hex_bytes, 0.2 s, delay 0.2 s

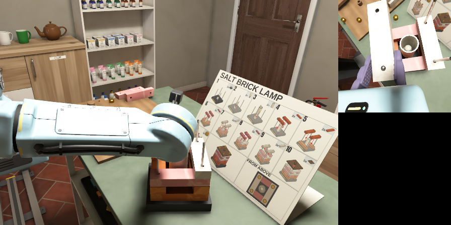R 0 347 525, -2 60 80, 100 0 2, 40. Base. Camera 544, 1 46 89, 100 -2 0

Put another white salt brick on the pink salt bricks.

6E97FF8C780080080095A800800800
